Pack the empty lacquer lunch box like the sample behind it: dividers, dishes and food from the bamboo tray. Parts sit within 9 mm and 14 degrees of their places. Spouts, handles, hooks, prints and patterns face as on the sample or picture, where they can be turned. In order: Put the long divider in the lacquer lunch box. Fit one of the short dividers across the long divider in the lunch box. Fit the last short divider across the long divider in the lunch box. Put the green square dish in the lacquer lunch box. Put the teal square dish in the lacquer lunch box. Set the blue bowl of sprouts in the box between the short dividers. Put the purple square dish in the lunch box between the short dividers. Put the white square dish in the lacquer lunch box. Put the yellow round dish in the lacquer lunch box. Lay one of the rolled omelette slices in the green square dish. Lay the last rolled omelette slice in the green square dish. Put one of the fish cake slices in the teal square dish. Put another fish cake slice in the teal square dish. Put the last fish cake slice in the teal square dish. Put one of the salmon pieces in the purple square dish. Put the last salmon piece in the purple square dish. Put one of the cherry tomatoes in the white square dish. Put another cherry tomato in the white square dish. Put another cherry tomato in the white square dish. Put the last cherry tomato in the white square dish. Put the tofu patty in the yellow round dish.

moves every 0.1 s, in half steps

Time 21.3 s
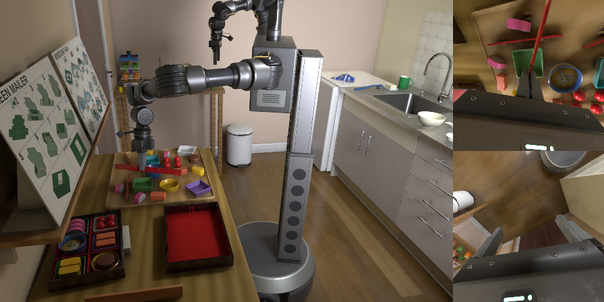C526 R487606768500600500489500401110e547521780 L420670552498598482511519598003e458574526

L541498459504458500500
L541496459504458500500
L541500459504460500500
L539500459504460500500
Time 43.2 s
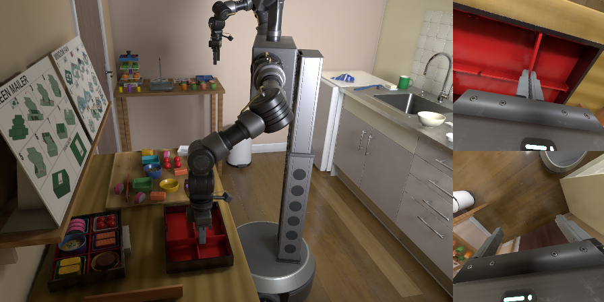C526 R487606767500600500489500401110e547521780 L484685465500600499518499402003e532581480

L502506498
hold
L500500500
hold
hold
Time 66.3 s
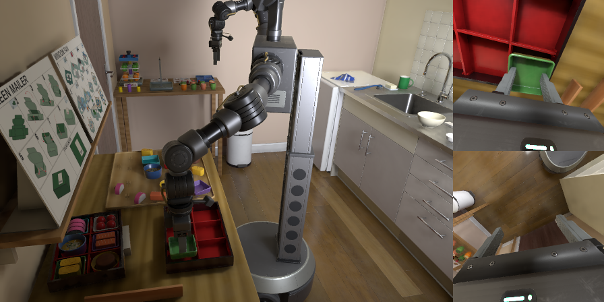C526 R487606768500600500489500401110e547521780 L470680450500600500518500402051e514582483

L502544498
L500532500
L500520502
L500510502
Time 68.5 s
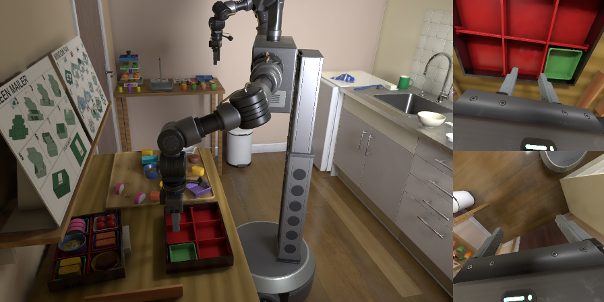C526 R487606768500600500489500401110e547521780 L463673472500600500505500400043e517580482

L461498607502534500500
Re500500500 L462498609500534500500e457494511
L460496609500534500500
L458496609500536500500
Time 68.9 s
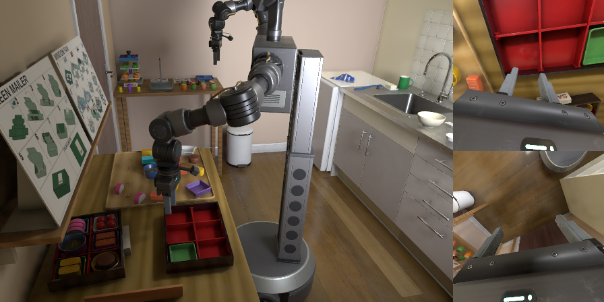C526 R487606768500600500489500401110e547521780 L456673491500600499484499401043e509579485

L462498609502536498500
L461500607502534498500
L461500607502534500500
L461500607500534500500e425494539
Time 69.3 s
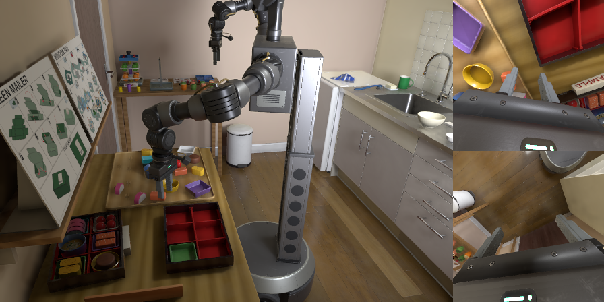C526 R487606768500600500489500401110e547521780 L447672516500600500458500409043e496579490

L460500609500534500500e421496548
L460500609500534500500e418496554
L462502609502536500500e420500556
L459502607502536500500e424500563
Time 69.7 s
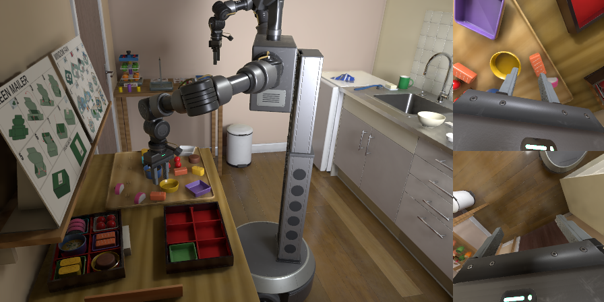C526 R487606768500600500489500401110e546521780 L439673538500600500437500423043e479578501

L461504605500534500500e425504569
L460502609500534500500e425502577
L462506609500534500500e432506581
L462506609502534500500e434502585
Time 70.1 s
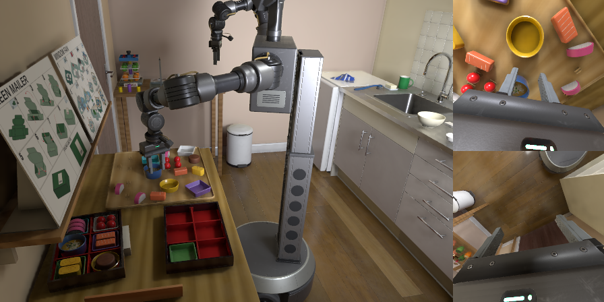C526 R487606768500600500489500401110e547521780 L431674560500600499420500440043e464579516

L462508609502536500500
L459508605500534502500
L461508607500534502500
L461508607500530500500
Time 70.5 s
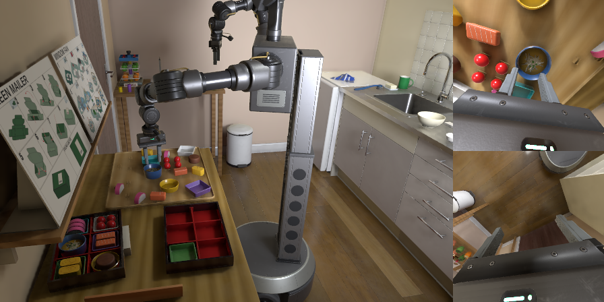C526 R487606768500600500489500401110e547521780 L424675582500600500408500461043e453580535

L465508599500524500500
L468508586500516500500
L477506566
L483504543500504502500
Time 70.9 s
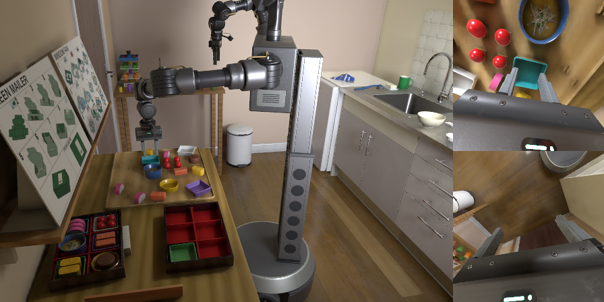C526 R487607768500600500489500401110e547521780 L417677600501600500404501473043e447582553

L491502521
hold
hold
hold
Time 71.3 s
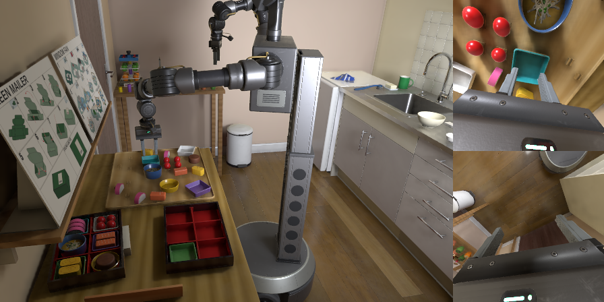C526 R487606768500600500489500401110e547521780 L416677602500600500404500474043e446582556

hold
L500520498
L500540498e502520504
L502548498e502524506
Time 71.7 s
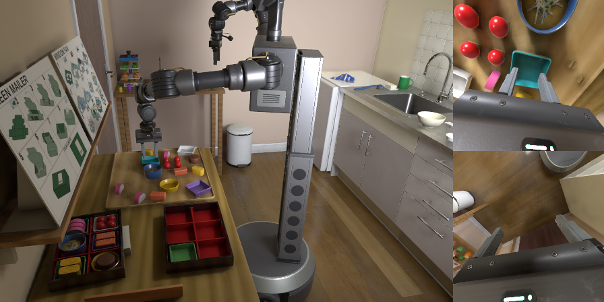C526 R487607768500600500489500401110e547521780 L416682602500600500404500474043e446585557

L500538500e502520506
L500526500
L500514500
hold
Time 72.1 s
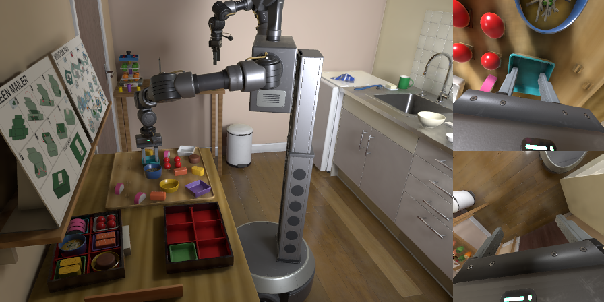C526 R487606768500600500489500401110e547521780 L416687602500600500404500474043e446588558

L500502500502500500510
hold
hold
hold
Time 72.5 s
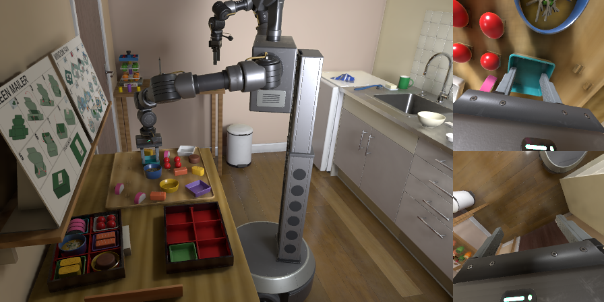C526 R487606768500600500489500401110e547521780 L416687602500600500404500474050e446588558

hold
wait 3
L502476498
L503452492
L514434469
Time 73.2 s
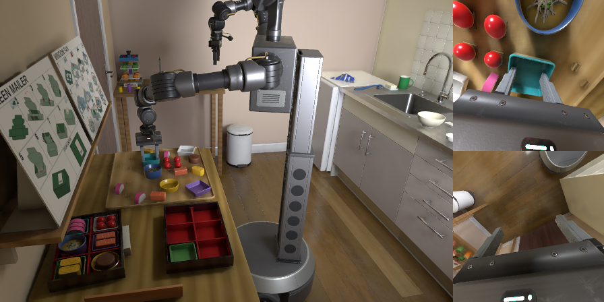C526 R487606768500600500489500401110e547521780 L416683601500600500404500474050e447586556

L526432442
L538448415
Re500500500 L543470401500502498500e535470403
L547488392
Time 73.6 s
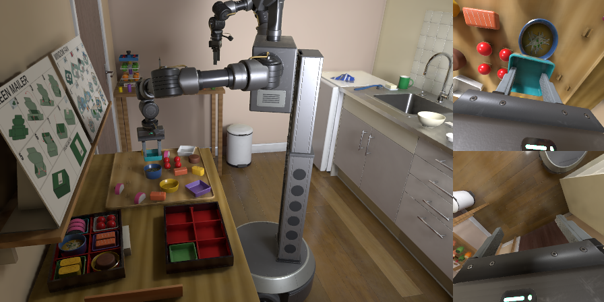C526 R487606768500600500489500401110e547521780 L423672587500600500403500474050e451578539

L547492392500504500500
L547496396
L549496394
L549498392498502498500
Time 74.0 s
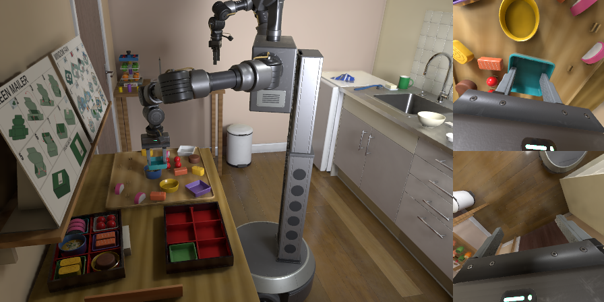C526 R487606768500600500489500401110e547521780 L432671565499600501403500476050e463577519

L549498392498504498500e568490419
L547500394
L545500395500502500500
L547502394500502500500
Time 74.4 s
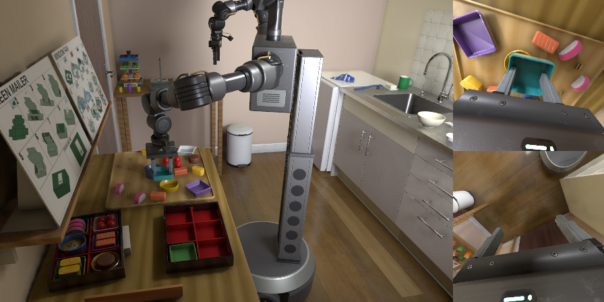C526 R487606768500600500489500401110e547521780 L440671546500600500403500478050e478576502

L547502394500504500500
L547506394
L547506392500502500500
L547508394500502500500
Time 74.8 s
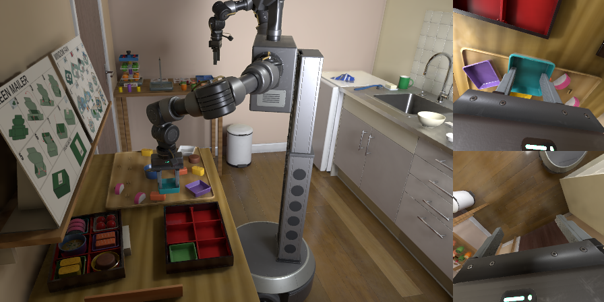C526 R487606768500600500489500401110e547521780 L451672522500600500402500480050e496577490

L547508394
L543508405498502500500
L538506415
L528506436
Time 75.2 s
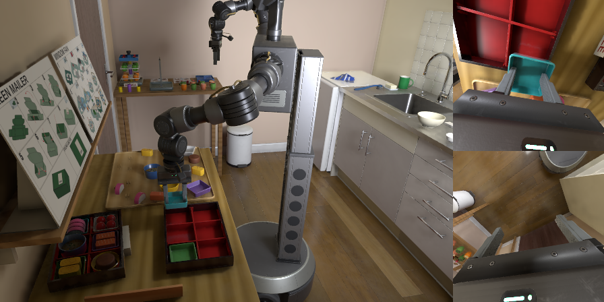C526 R487606768500600500489500401110e547521780 L458674504500600500402500481050e511579484

L519504457
L509502479500502500500
hold
hold
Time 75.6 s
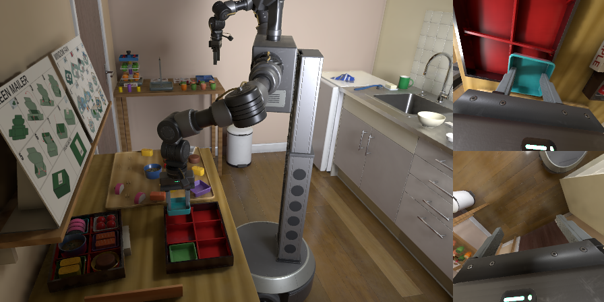C526 R487606768500600500489500401110e547521780 L462675496500600500402500482050e515579483

hold
hold
L500514502
L500530502
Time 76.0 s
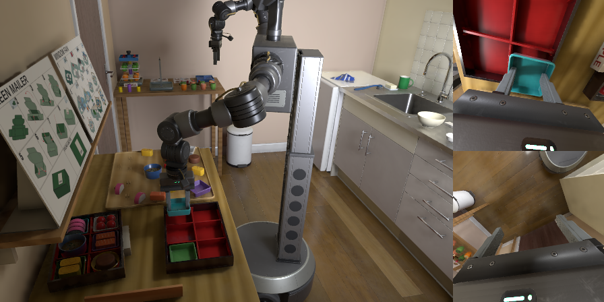C526 R487606768500600500489500401110e547521780 L462676496500600500402500482050e514579483

L500542500
L500542500
L500536500
L500526500
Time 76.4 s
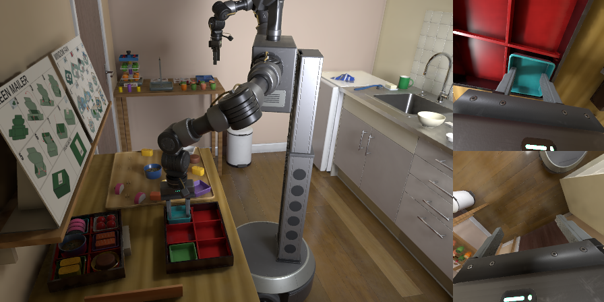C526 R487606768500600500489500401110e547521780 L462685496500600500402500482050e511581484

L500516500
L502510500
L500506500
L500502500
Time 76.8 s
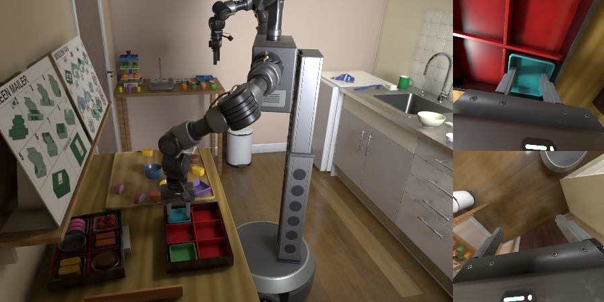C526 R487606768500600500489500401110e547521780 L462687496500600500402500482050e510581484

hold
L500498502500500500495
hold
L500500500
hold
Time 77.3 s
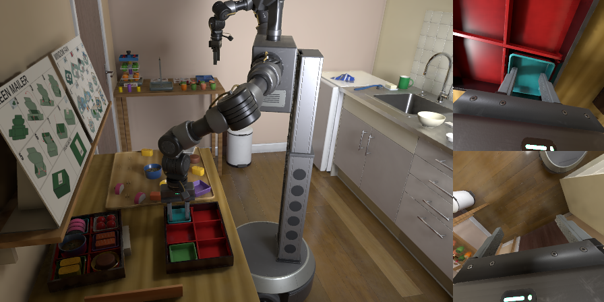C526 R487606768500600500489500401110e547521780 L462687496500600500402500482045e510581484

hold
hold
L502476500498502498500
L502452500496508496500
L502432498491518493500
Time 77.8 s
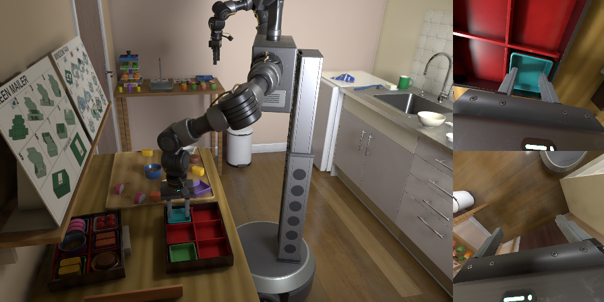C526 R487606768500600500489500401110e546521780 L462682496501600499401501484045e511580484

L504428496487528487500
Re500500498 L502426494483532485500e478478506
L500430494483534487500e476476508
Re500498498 L495436490483530489500e474468508
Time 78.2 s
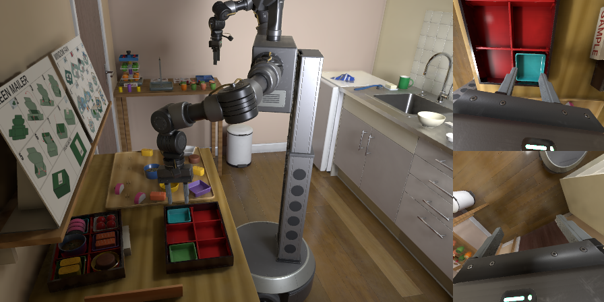C526 R487606768500600500489500401110e547521780 L462668495507599488400508504045e509577485

Re500500498 L493444486483528491500e471454512
L488448477483526491500e471442514
L482448467481528491500e471442516
L471450456479530491500e469450518
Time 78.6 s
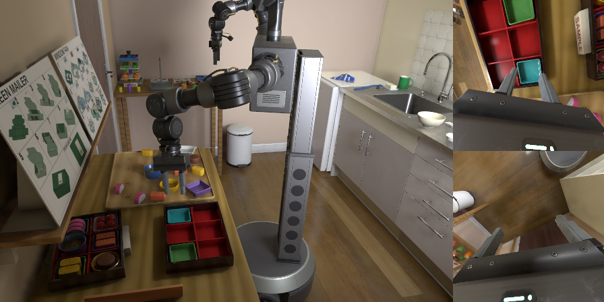C526 R487606768500600500489500401110e547521780 L460657491509596474404515523045e503567487

L464460448479532493500e469464518
L458470443479534493500
L456478439478534496500
L456480439478534498500
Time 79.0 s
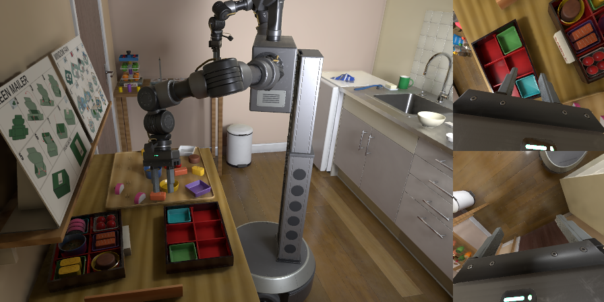C526 R487606768500600500489500401110e547521780 L452650480506591459412524541045e498561491

L456482439478534500500
L454482439478534502500e504514496
L454482441478534502500e509524491
L452482439478534504500e517532487
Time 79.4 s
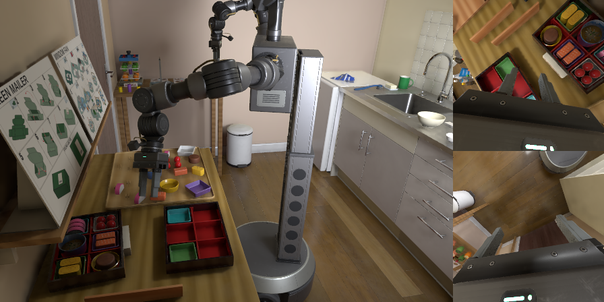C526 R487606768500600500489500401110e547521780 L442646468495584446424532557045e498563490

L452482439480530505500e519530487
L456484443484524505500e521532486
L465486454490516505500e511522491
L478490469494508502500e506516496
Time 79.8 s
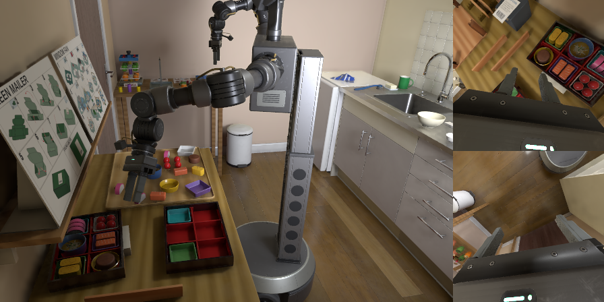C526 R487606768500600500489500401110e547520780 L434643456483577439434537565045e501568488

L487494487e504506500
hold
hold
hold
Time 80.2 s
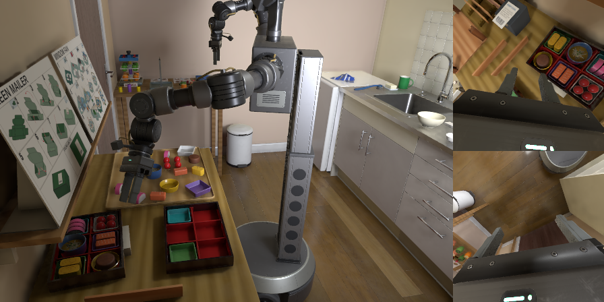C526 R487606768500600500489500401110e547521780 L432642455482577438434537566045e501569488

hold
L493510519502500500540
L485522541502500500540
L477536570506500498540
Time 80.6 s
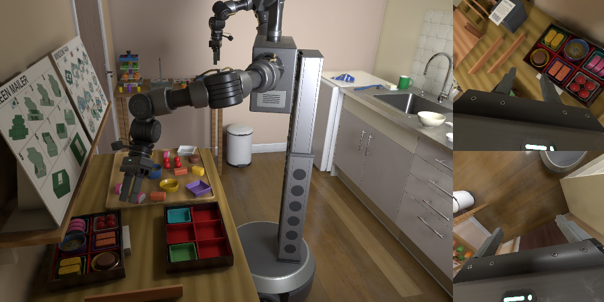C526 R487606767500600500489500401110e547521780 L430645460482577439434536566058e499569489

L472544590512500495537
L473546602518502495500
L475546606520502495500
L479542606522502494500
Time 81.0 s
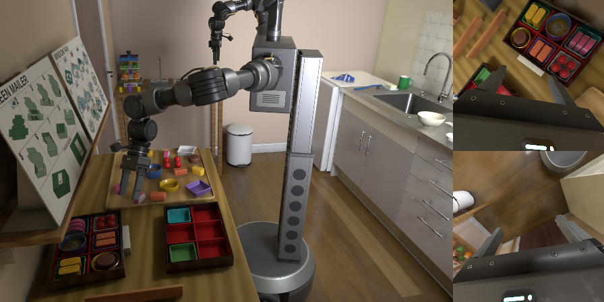C526 R487606768500600500489500401110e547521780 L425655480484584449436531570087e488569495

L482540608522500494500e448500536
L486536611522500492500
L488534613522502492500
L490530613522502494500
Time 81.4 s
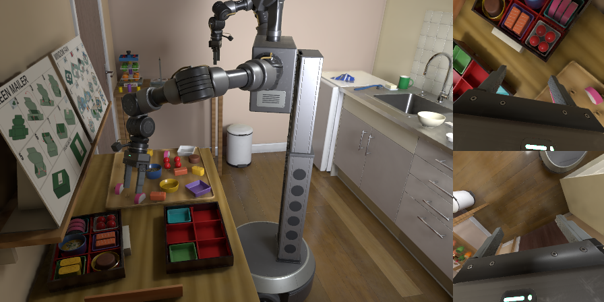C526 R487606768500600500489500401110e547521780 L422662503488592462438523575087e478570503

L494528613522502494500
L496522615522502492500
L500520614522502492500e462504537
L502518618522500492500e464504537
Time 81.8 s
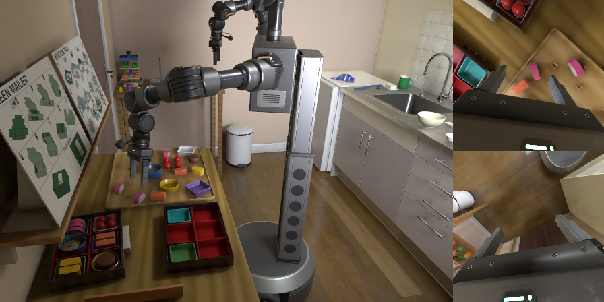C526 R487606768500600500489500401110e547521780 L422667526492597475440515578087e470572510

L504516620522500494500e468506534
L504514618522502494500e470510534
L506514616520502493500e468510536
L504512616520502493500e467514542
